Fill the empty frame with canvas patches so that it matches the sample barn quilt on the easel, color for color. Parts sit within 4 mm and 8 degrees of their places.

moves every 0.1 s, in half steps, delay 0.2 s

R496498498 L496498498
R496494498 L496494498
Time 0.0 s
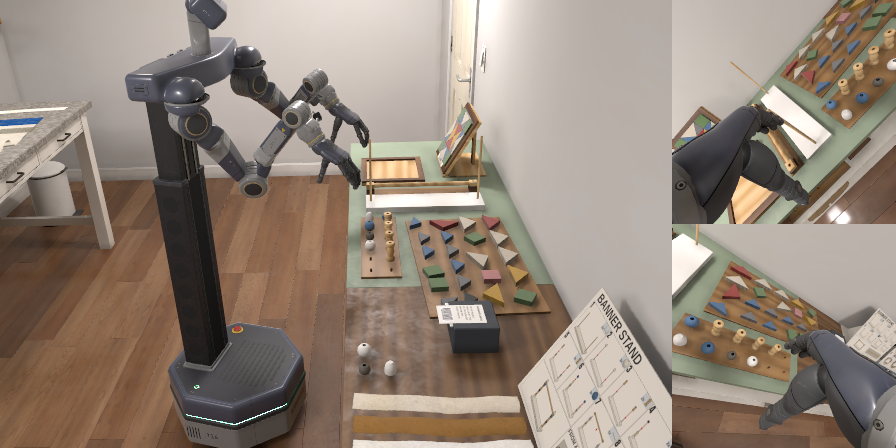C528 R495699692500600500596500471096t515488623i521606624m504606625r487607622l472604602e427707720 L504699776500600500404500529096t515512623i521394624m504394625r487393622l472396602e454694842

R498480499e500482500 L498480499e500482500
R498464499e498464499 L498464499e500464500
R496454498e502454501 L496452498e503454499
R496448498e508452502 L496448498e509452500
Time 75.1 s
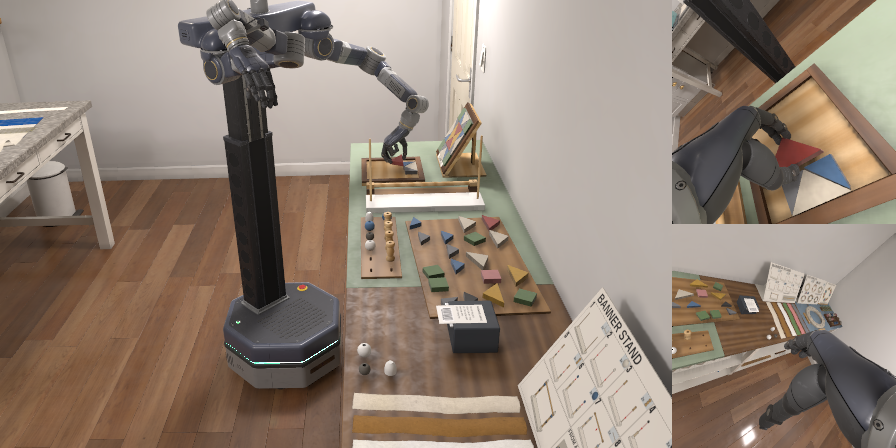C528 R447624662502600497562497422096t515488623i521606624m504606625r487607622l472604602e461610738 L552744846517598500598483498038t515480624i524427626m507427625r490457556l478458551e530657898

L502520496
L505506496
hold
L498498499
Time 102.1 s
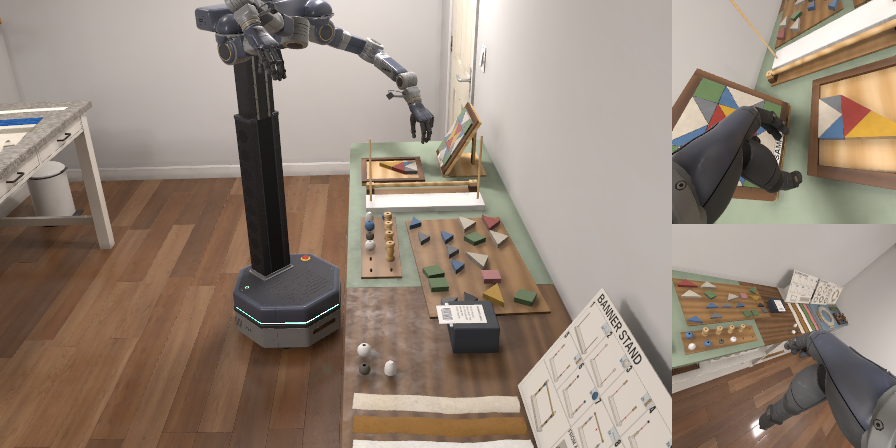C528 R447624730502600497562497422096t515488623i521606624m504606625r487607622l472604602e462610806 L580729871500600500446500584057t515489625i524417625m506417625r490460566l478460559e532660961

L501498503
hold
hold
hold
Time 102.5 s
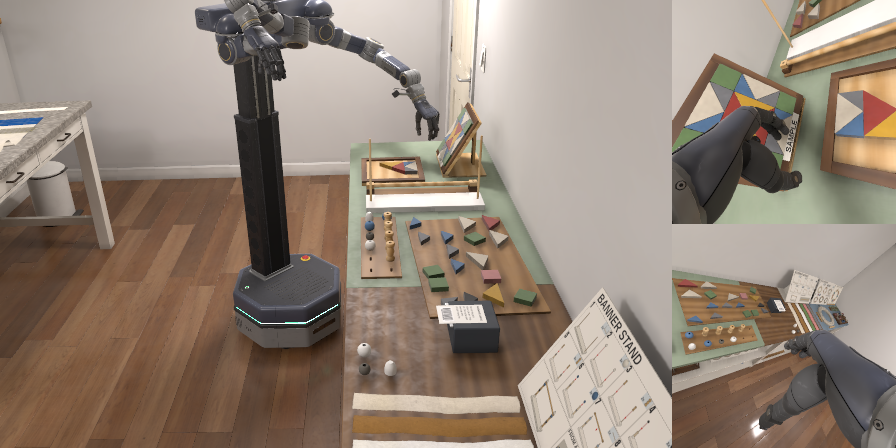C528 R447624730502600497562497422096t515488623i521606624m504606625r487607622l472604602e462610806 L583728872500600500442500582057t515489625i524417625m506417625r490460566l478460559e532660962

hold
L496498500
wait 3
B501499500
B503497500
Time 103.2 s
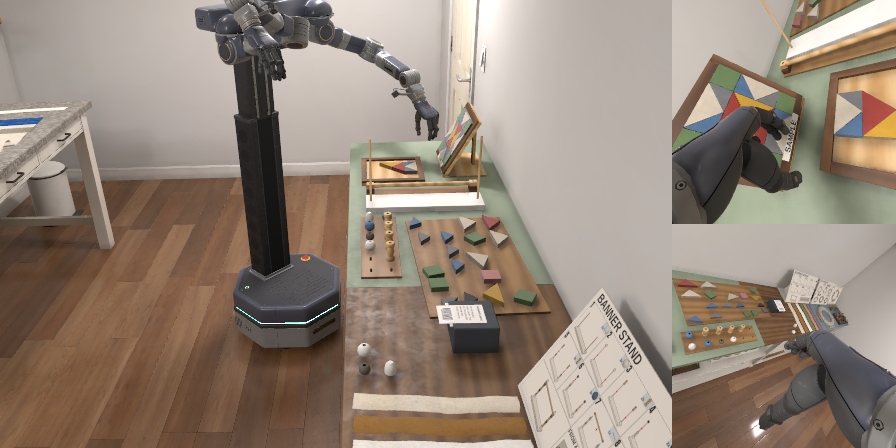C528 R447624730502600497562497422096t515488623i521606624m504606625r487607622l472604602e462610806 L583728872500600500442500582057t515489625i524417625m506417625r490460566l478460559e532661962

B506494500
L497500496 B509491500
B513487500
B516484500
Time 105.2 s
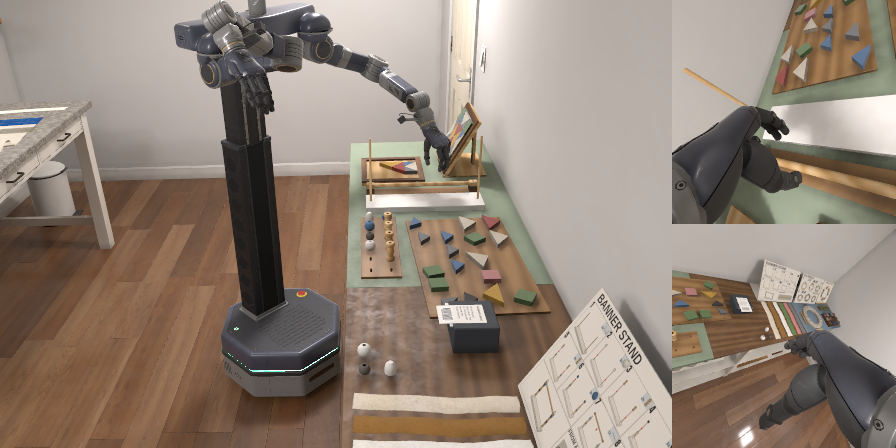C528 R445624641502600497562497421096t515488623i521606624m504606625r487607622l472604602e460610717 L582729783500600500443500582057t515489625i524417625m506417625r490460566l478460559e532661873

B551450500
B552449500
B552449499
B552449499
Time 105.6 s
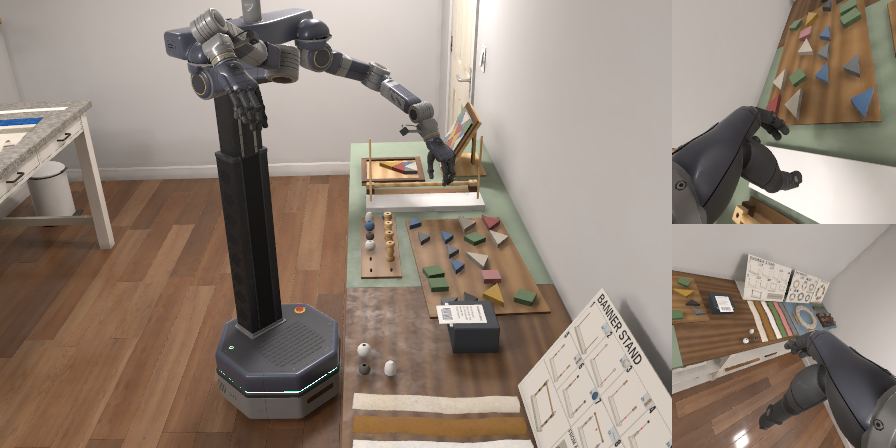C528 R444624609502600497562497421096t515488623i521606624m504606625r487607622l472604602e459610685 L581729750500600500443500582057t515489625i524417625m506417625r490460566l478460559e531661840

B552449499
B552449499
B552450500
B551450500
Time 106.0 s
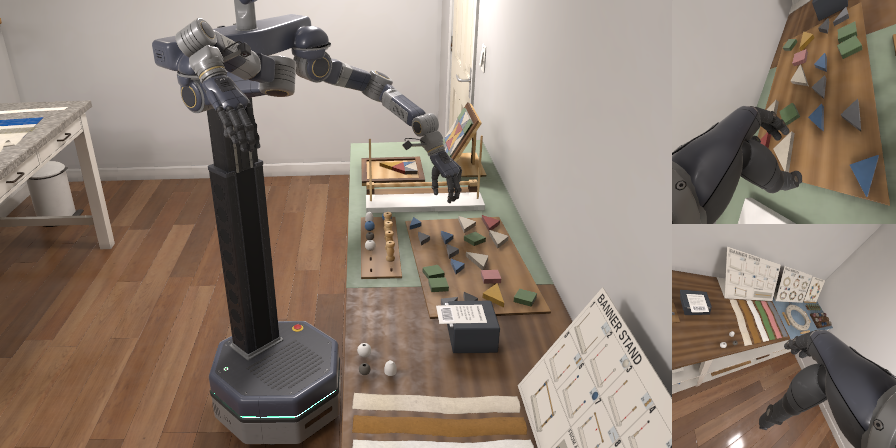C528 R443624576502600497562497421096t515488623i521606624m504606625r487607622l472604602e458610652 L580729717500600500443500582057t515489625i524417625m506417625r490460566l478460559e531661807

B550451499
B549452499
B548453499
B546454500
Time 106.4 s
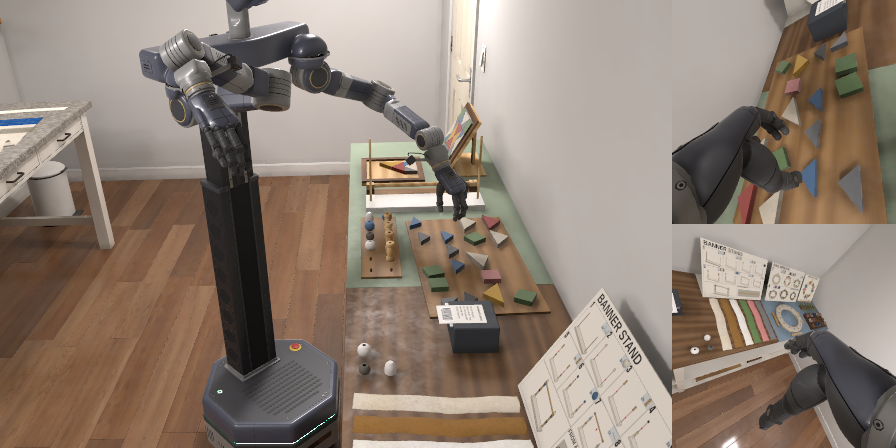C528 R442624545502600497561497421096t515488623i521606624m504606625r487607622l472604602e458610621 L579729685500600500443500582057t515489625i524417625m506417625r490460566l478460559e530661776

B545456500
B543458499
B541460499
B539462500
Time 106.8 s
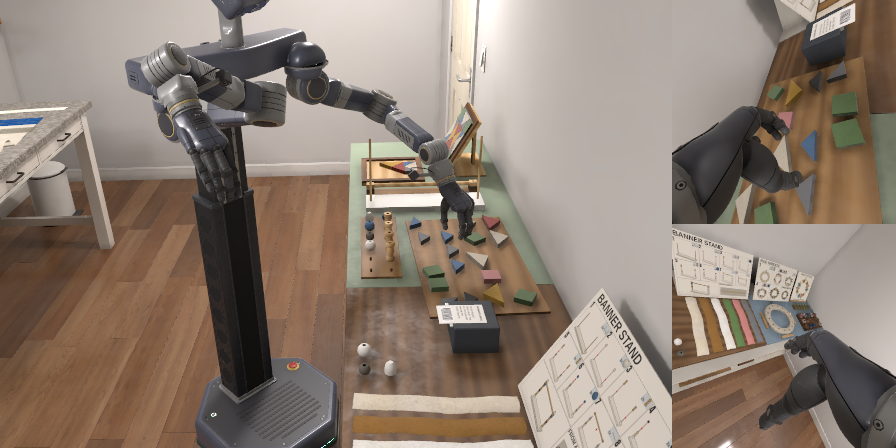C528 R441624516502600497561497421096t515488623i521606624m504606625r487607622l472604602e457610592 L578728656500600500443500582057t515489625i524417625m506417625r490460566l478460559e529661747

B537464500
B534467499
B531469499
B529472500
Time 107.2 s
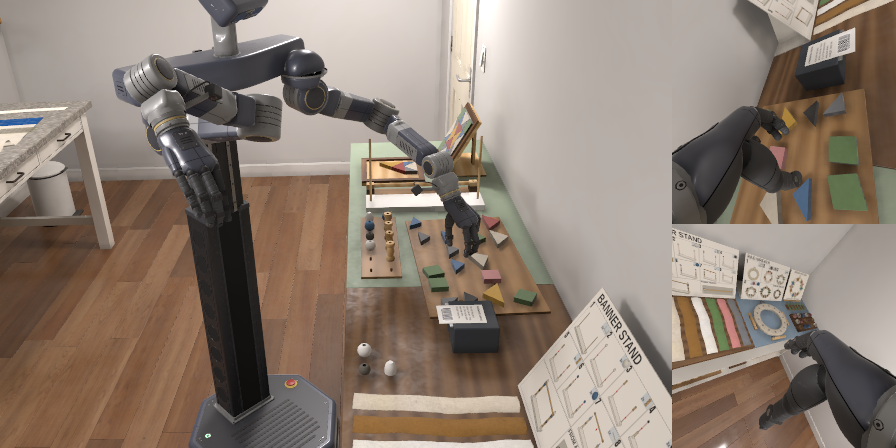C528 R440624493502600497561497421096t515488623i521606624m504606625r487607622l472604602e456610569 L578729633500600500443500582057t515489625i524417625m506417625r490460566l478460559e529661724

B526474500
B523477500
B521480500
B518483500
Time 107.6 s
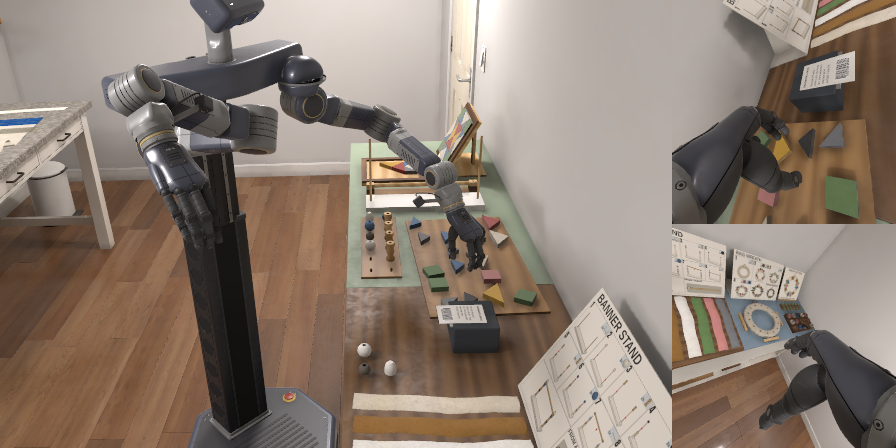C528 R440624476502600497561497421096t515488623i521606624m504606625r487607622l472604602e455610552 L577729616500600500444500583057t515489625i524417625m506417625r490460566l478460559e528661707

B514486500
B511489500
B508492499
B505495500
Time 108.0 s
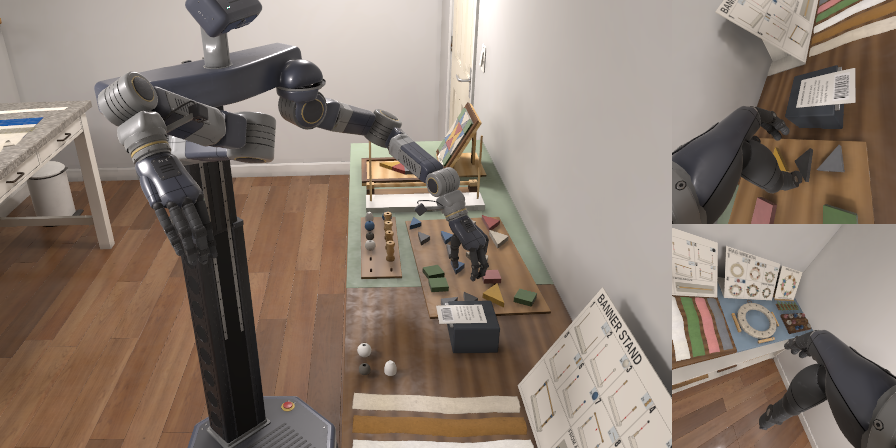C528 R440624467502600497561497421096t515488623i521606624m504606625r487607622l472604602e455610543 L577729607500600500444500583057t515489625i524417625m506417625r490460566l478460559e528661698

hold
hold
L503500504
L524504506500498500500
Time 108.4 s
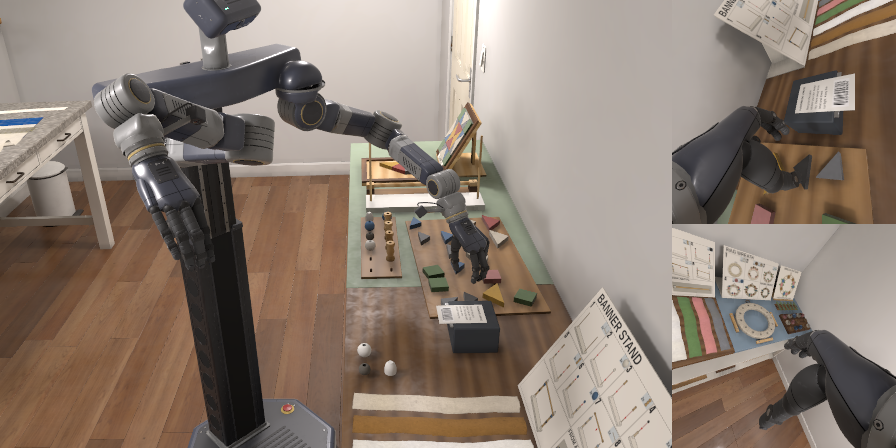C528 R439624465502600497561497421096t515488623i521606624m504606625r487607622l472604602e455610541 L577728605500600500444500583057t515489625i524417625m506417625r490460566l478460559e528661696

L553510507500494500500
L578514511500486500500
L594516514500474500500e526500457
L599518517501470498500e527500451
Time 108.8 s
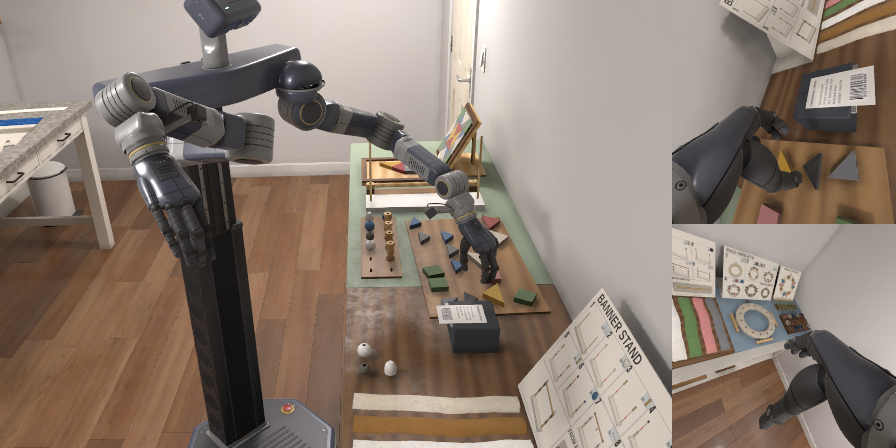C528 R440624465502600497561497421096t515488623i521606624m504606625r487607622l472604602e455610541 L588731607500600500439500579057t515489625i524417625m506417625r490460566l478460559e531661691

L601518518501468498500e528504440
L599524517499468497500e528504431
L591530515499470497500
L559540512501476498500
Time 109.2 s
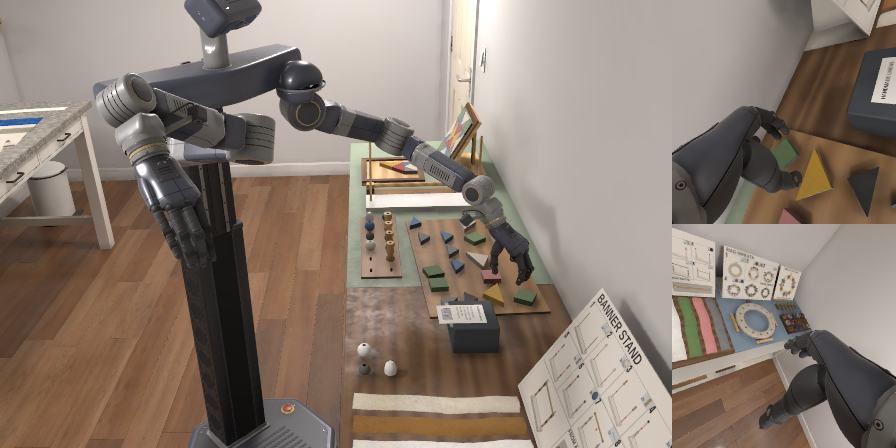C528 R440624465502600497561497421096t515488623i521606624m504606625r487607622l472604602e455610541 L611736610499600500422500563057t515489625i524417625m506417625r490460566l478460559e537661679

L524546506501484498500
L505528503
hold
hold
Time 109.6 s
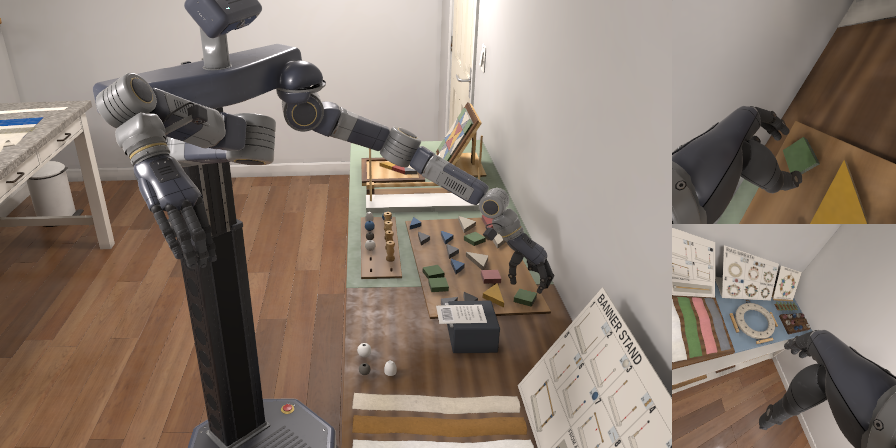C528 R440624465502600497561497421096t515488623i521606624m504606625r487607622l472604602e455610541 L620744611499600500415499552057t515489625i524417625m506417625r490460566l478460559e539664669

L496498500
L496500498
L497512496500498500500
L496524495
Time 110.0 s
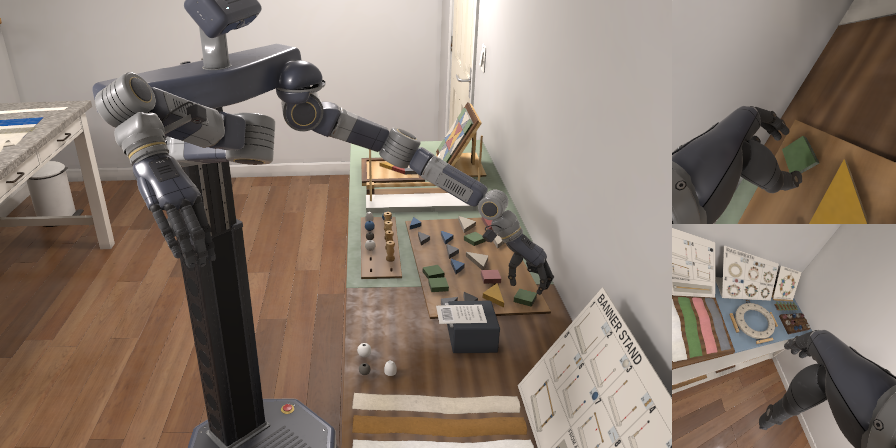C528 R440624465502600497561497421096t515488623i521606624m504606625r487607622l472604602e455610541 L620745612500600500415500552057t515489625i524417625m506417625r490460566l478460559e538665668

L495526497
L496520500
L497510501
L496506500
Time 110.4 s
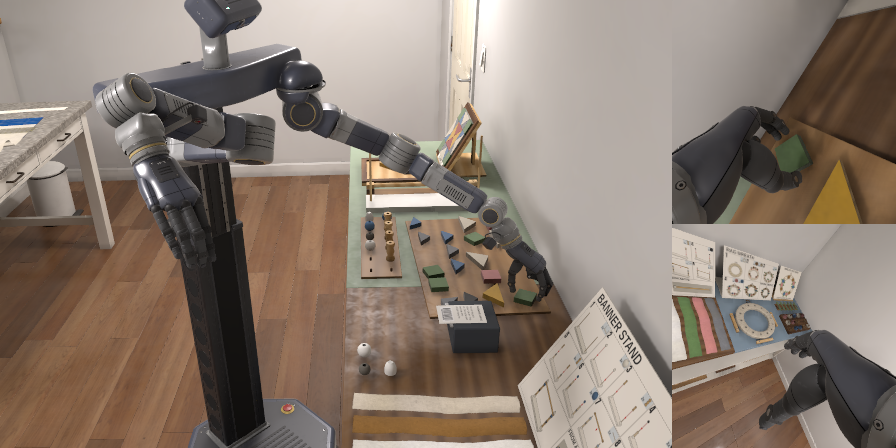C528 R440624465502600497561497421096t515488623i521606624m504606625r487607622l472604602e455610541 L620750611500600500414500552057t515489625i524417625m506417625r490460566l478460559e537667664

hold
hold
hold
hold
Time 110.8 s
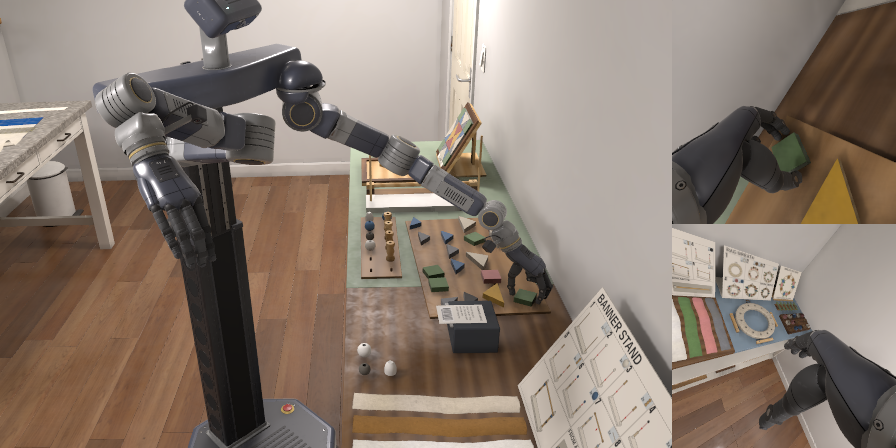C528 R440624465502600497561497421096t515488623i521606624m504606625r487607622l472604602e455610541 L620751611500600500414500552057t515489625i524417625m506417625r490460566l478460559e537668663

hold
L497494501
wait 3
Lt500496500i500505500m500505500
hold
Lt500496500i500505500m500505500
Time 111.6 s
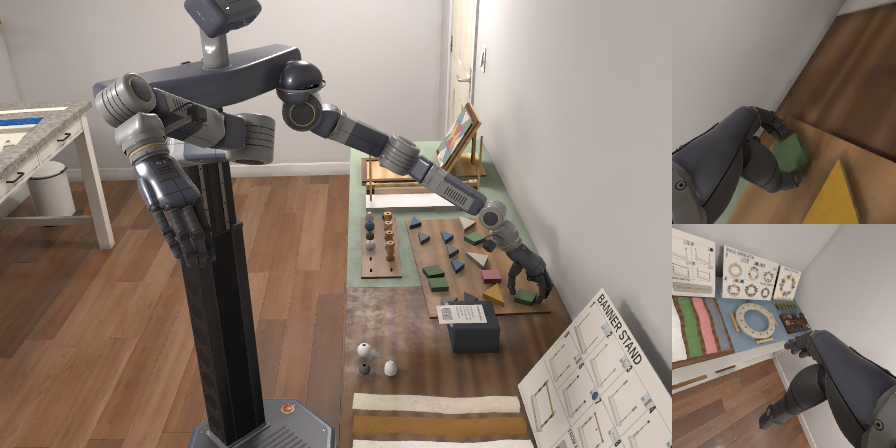C528 R440624465502600497561497421096t515488623i521606624m504606625r487607622l472604602e455610541 L620751611500600500414500552055t515488625i524418626m506418625r490460566l478460559e537668663

Lt500496500i500505500m500505500
Lt500496500i500505500m500505500
Lt500501500i500502500m500501500
Lt500495499m500501499
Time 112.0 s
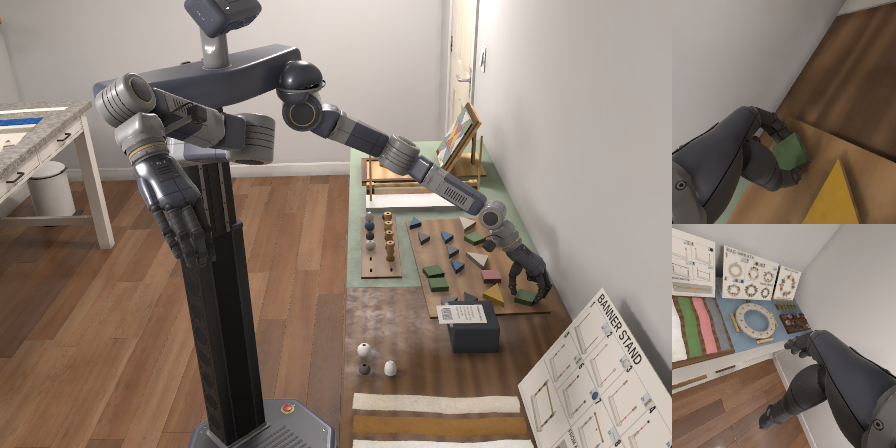C528 R440624465502600497561497421096t515488623i521606624m504606625r487607622l472604602e455610541 L620751611500600500414500552046t515486625i524424626m506424626r490460566l478460559e537668663

Lt500490498i499503499m500503498r500500498l501500498
Lt501486498i499505499m500505499r500500497
Lt501489498l501500497
Lt501489498i499507499m500507499r500500497
Lr500500497l500500498
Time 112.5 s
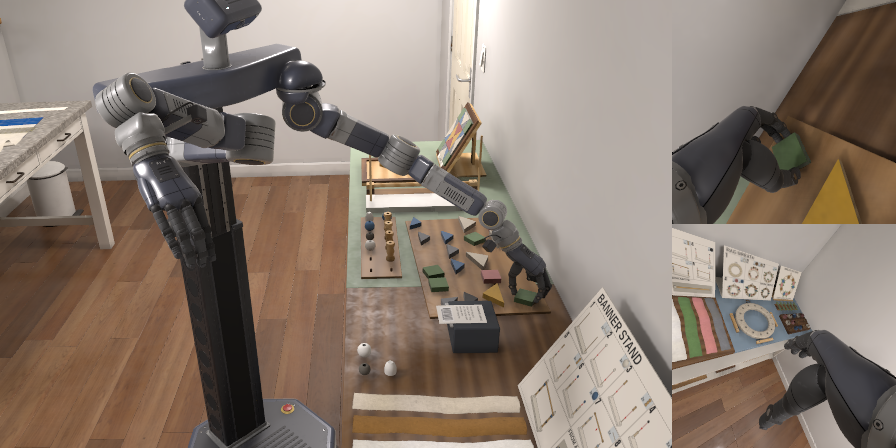C528 R440624465502600497561497421096t515488623i521606624m504606625r487607622l472604602e455610541 L620751611500600500414500552045t515484624i524424625m506424625r490460564l479460557e537668663

Ll500500498
Lt501488499r500500497l500499498
hold
L496486500r500499497l500499498
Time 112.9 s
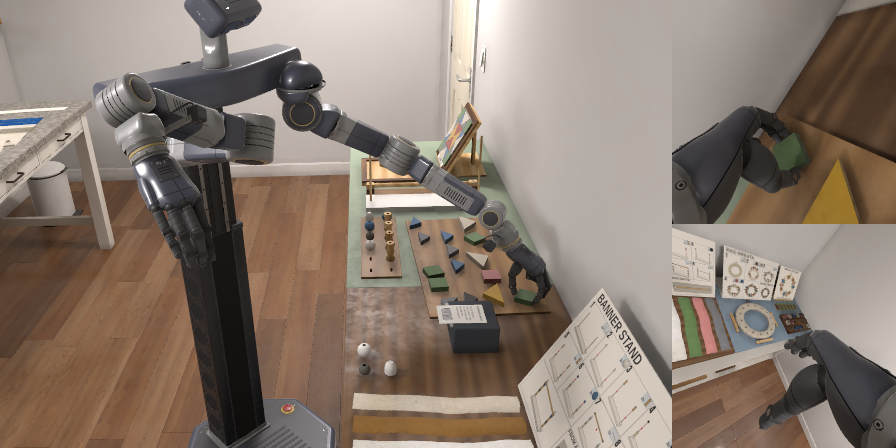C528 R440624465502600497561497421096t515488623i521606624m504606625r487607622l472604602e455610541 L620751611500600500414500552045t515484624i523424625m506424625r490460560l479460554e537668663

L496468500
L496444503501504498500e511472531
L495424502501514498500r500499498l500499498e512464538
L481414497500522500500e507466544
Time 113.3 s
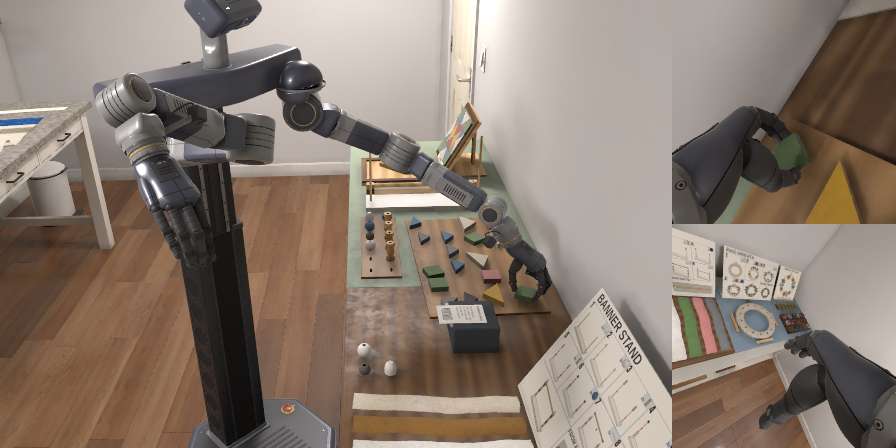C528 R440624465502600497561497421096t515488623i521606624m504606625r487607622l472604602e455610541 L620745611501600500415500553045t515484624i523424625m506424625r490459558l478459552e538665668

L459414488499528502500e500470549
L432434479499530502500t500488498i500506499r499498499e492478550
L409464471500530500500e485492546
L405486471500526500500e484502535
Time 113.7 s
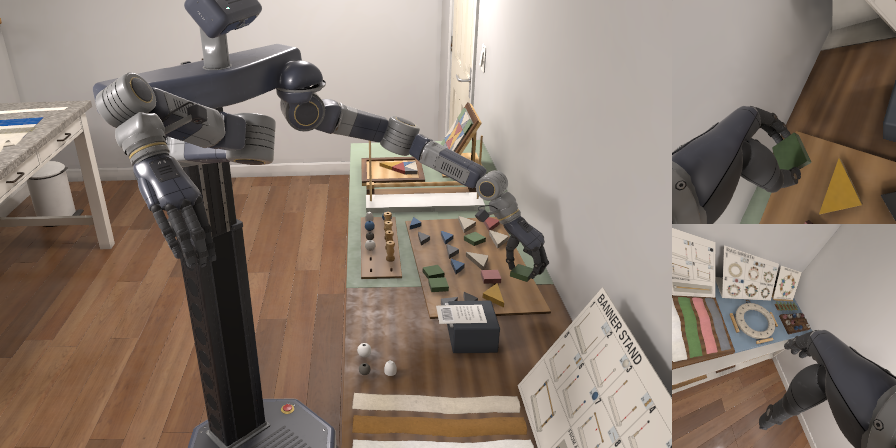C528 R440624465502600497561497421096t515488623i521606624m504606625r487607622l472604602e455609541 L611728608501600500427500568045t515484624i524424625m506424625r490458556l478458551e538658680

L421496475499522502500
L448500483499514502500
L477502493
L494500499
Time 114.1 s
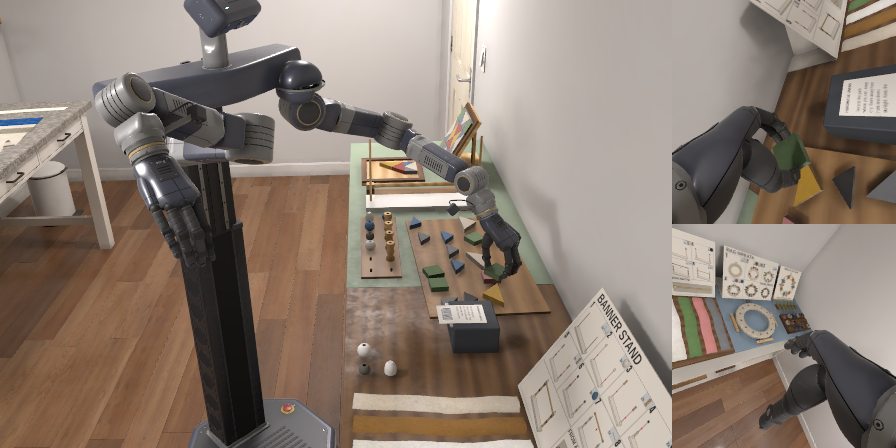C528 R439624465502600497561497421096t515488623i521606624m504606625r487607622l472604602e455610541 L595726603501600500439501579044t515484624i524425625m506424625r489457556l478458551e535659687

hold
hold
B498503504
B490512517
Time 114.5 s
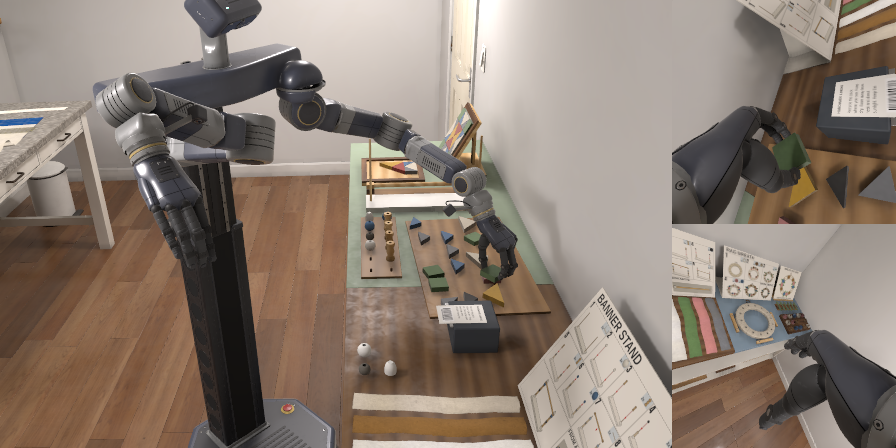C528 R440624465502600497561497421096t515488623i521606624m504606625r487607622l472604602e455610541 L595726603500600500439500579044t515484624i524425625m506424625r489457556l478458551e535659687

B480523534
B471533548
B466539556
B465540557
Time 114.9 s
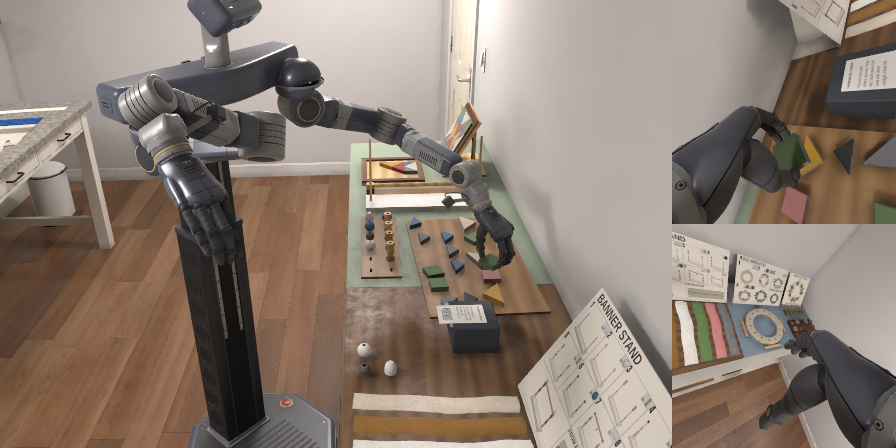C528 R456625477503600498568497427096t515488623i521606624m504606625r487607622l472604602e465609557 L598726630501600501432500573044t515484624i524425625m506424625r489457556l478458551e530659710

B469535550
B477527538
B487515523
B495506511
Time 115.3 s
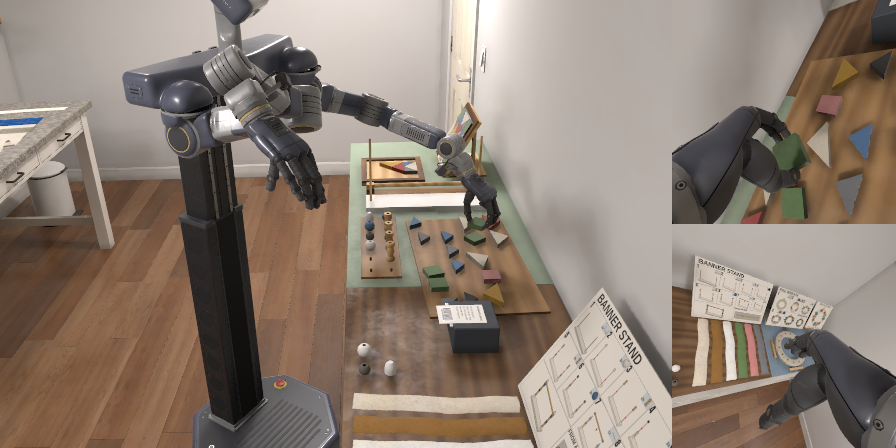C528 R482623511503600497579496439096t515488623i521606624m504606625r487607622l472604602e478610585 L598727682500600499421501562044t515484624i524425625m506424625r489457556l478458551e519659746

B495511515
L501500498502500501500t502488498 B490524531
B483537547
B478544556
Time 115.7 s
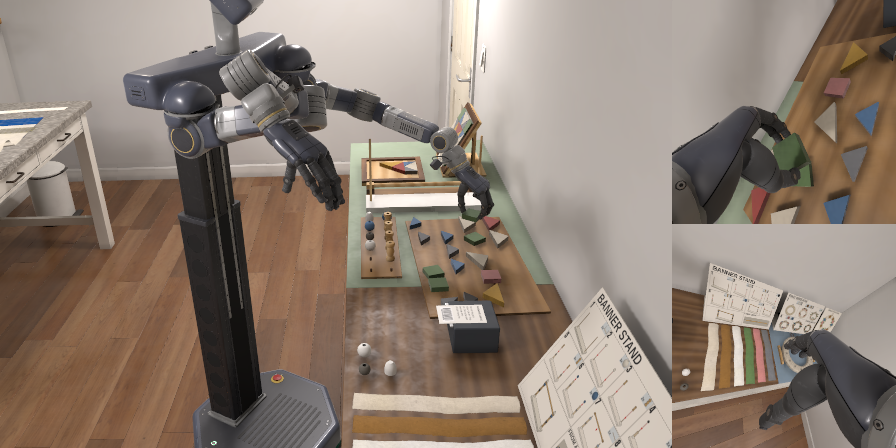C528 R491627513503600500582497443096t515488623i521606624m504606625r487607622l472604602e483610596 L597726693500600502418499557044t515484624i524425625m506424625r489457556l478458551e515659758

B477546558
B480543553
B484534543
B490521527
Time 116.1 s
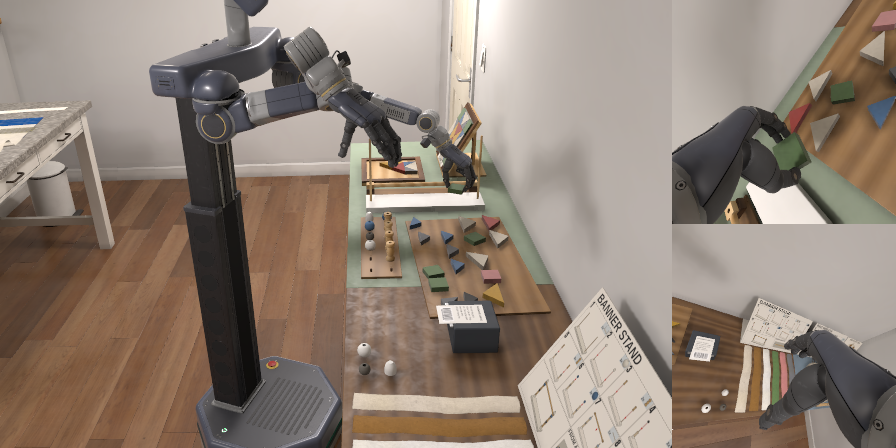C528 R518622559503600497591496459096t515488623i521606624m504606625r487607622l472604602e496609630 L591727752500600499409500542044t516484624i524425625m506425625r489457556l478458551e499659796

B496508512
L498496486 B498508510
B497519523
B495533537
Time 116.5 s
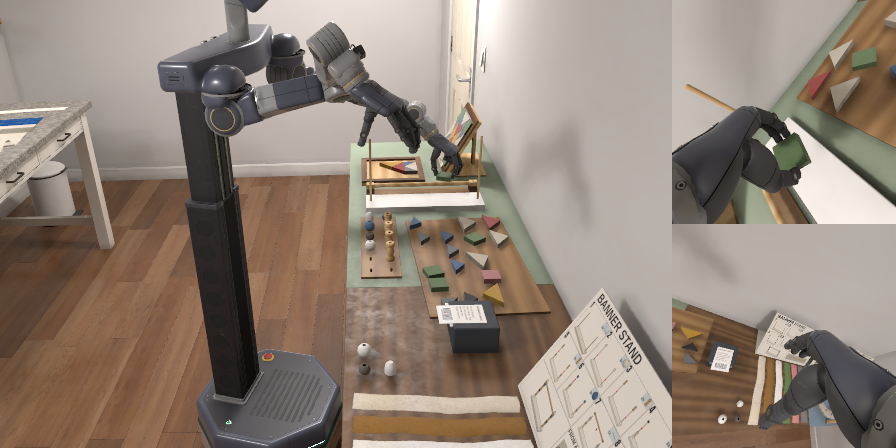C528 R525625566503600499593497464096t515488623i521606624m504606625r487607622l472604602e500610640 L587726765500600501407500537044t516484624i524425625m506425625r489457556l478458551e493658807

Lt500488499 B493542548
B491547553
B491547553
B492542547
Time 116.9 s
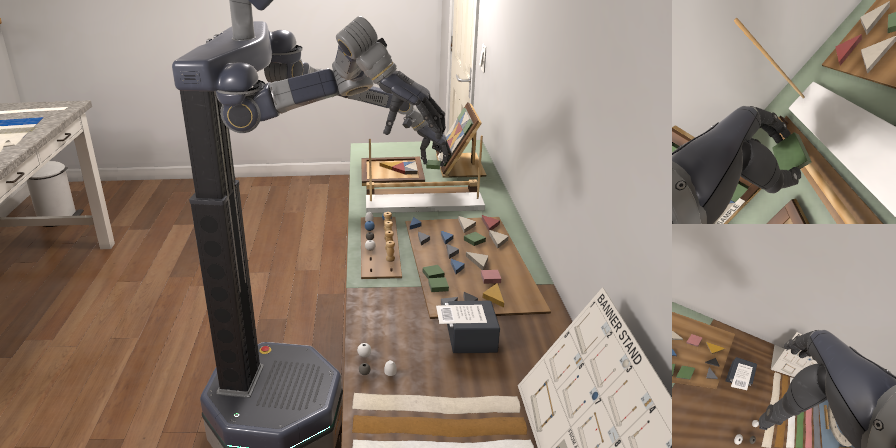C528 R545624603503600499597497477096t515488623i521606624m504606625r487607622l472604602e509609671 L578727807500600500403500523045t516484624i524425625m506425625r489457556l478458551e478659833

B494532537
B497520524
hold
hold
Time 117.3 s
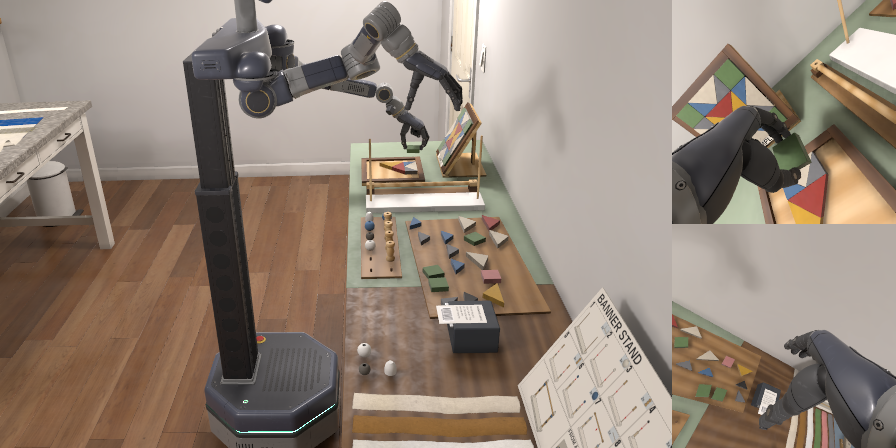C528 R556624632503600499599496489096t515488623i521606624m504606625r487607622l472604602e514609694 L566726839500600500401500512045t515484624i524425625m506425625r489457556l478458551e465659854

hold
hold
hold
hold
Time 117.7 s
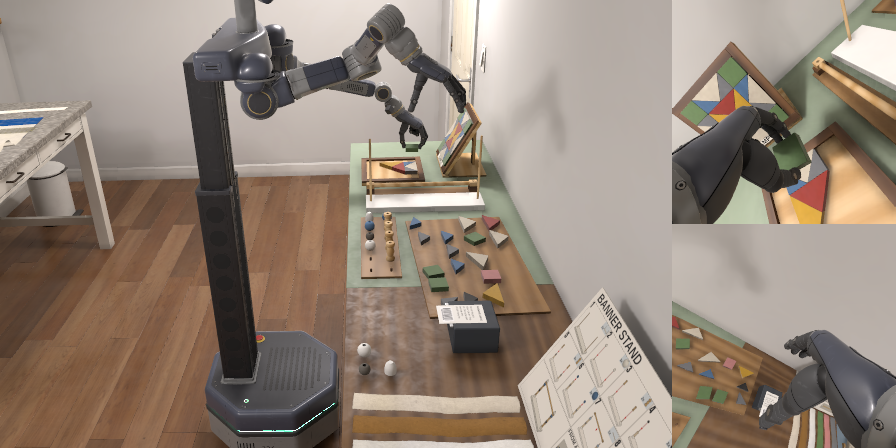C528 R558625630503600500599497489096t515488623i521606624m504606625r487607622l472604602e514610695 L566726837500600501401500512045t515484624i524425625m506425625r489457556l478458551e465659854

hold
hold
hold
hold
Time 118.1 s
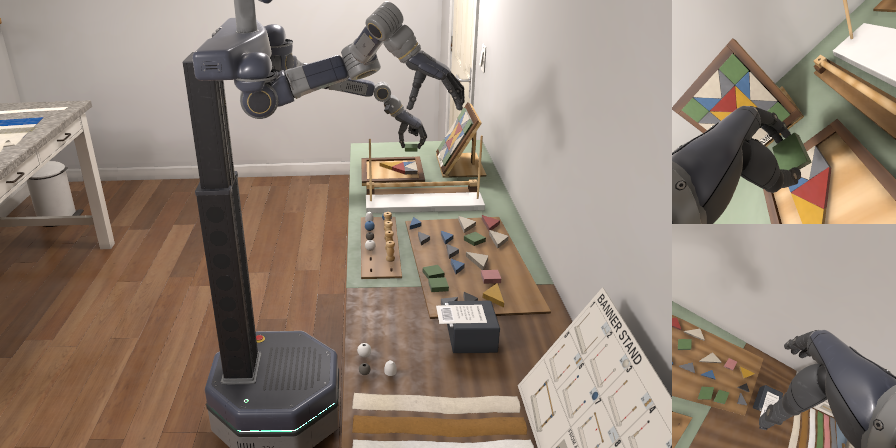C528 R557624632503600499599496489096t515488623i521606624m504606625r487607622l472604602e513609695 L566727839500600500401500512045t515484624i524425625m506425625r489457556l478458551e464659854

L498506521500498500500
L498514548500496500500
L497522568500496500500
L497528581500494500500
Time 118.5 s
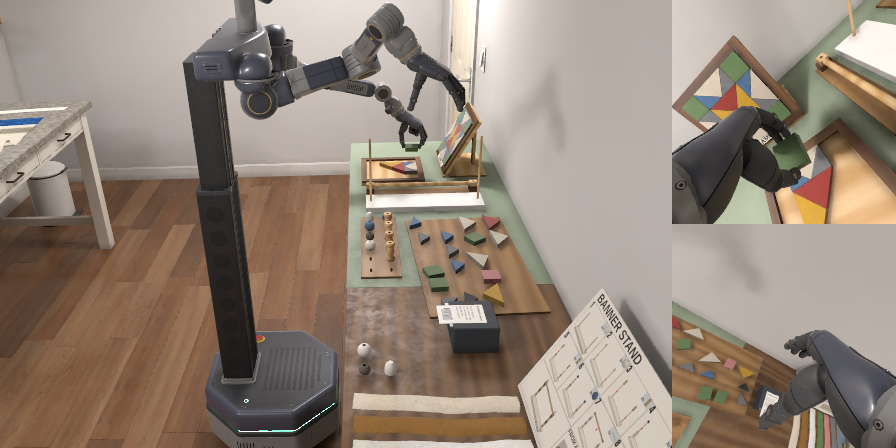C528 R557624631503600500599497489096t515488623i521606624m504606625r487607622l472604602e514610695 L566728844500600500401500510045t515484624i524425625m506425625r489457556l478458551e464660853

L498536582500492500500e516516486
L498540573501494498500e524516483
L498544544501496498500
L497544514501496498500
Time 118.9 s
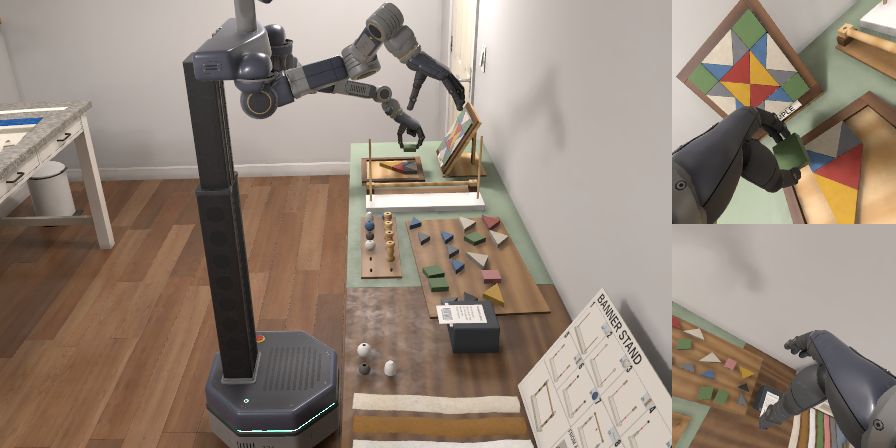C528 R557624632503600500599497489096t515488623i521606624m504606625r487607622l472604602e514610695 L566735860500600500400500506045t515484624i524425625m506425625r489457556l478458551e466663851

R496500498 L497526501
hold
L496496498502500501500
hold
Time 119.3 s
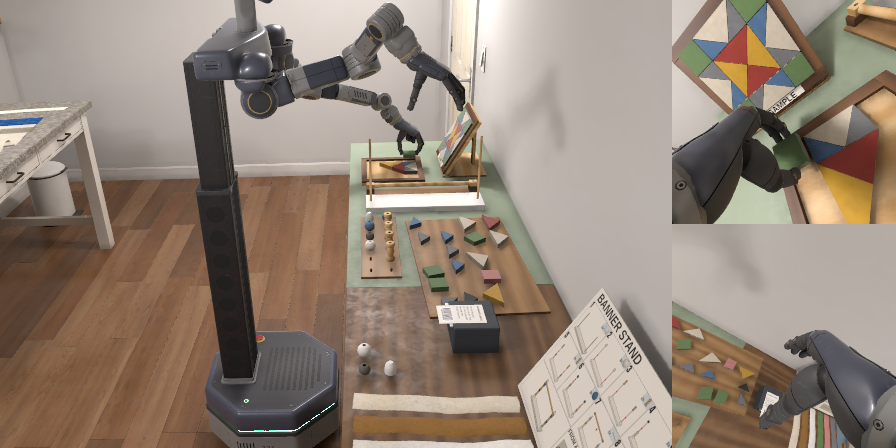C528 R557624631503600500599497489096t515488623i521606624m504606625r487607622l472604602e514609696 L567743864500600500400500504045t515484624i524425625m506425625r489457556l478458551e469667848

hold
L499506497
L500516500
L500520500
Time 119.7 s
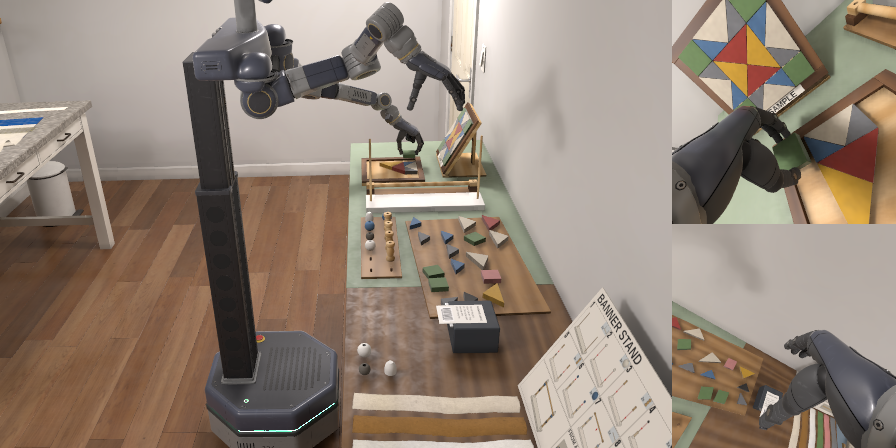C528 R557624632503600500599497489096t515488623i521606624m504606625r487607622l472604602e514609696 L566743864500600500400500504045t515484624i524425625m506425625r489457556l478458551e469667847

L499516497
L498506495
L498500495499498497500
L494506495500500487500
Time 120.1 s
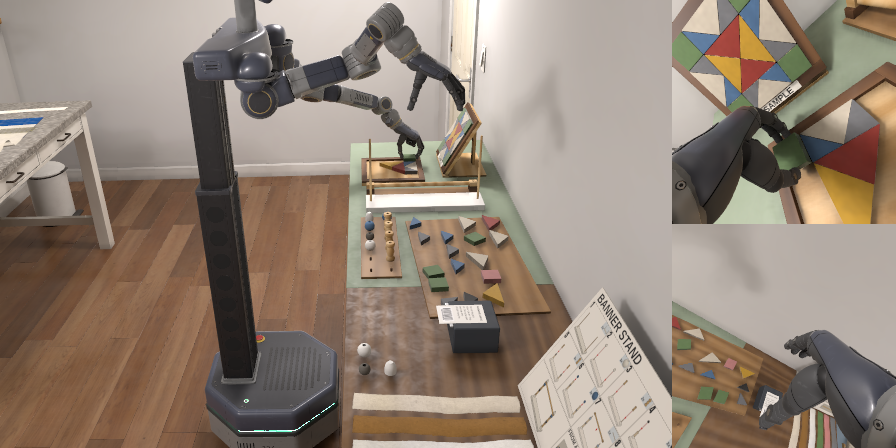C528 R557624632503600500599497489096t515488623i521606624m504606625r487607622l472604602e514610696 L567747864500600500400500504045t515484624i524425625m506425625r489457556l478458551e471669846

L490512497500500478500
L492508498499500484500
hold
hold
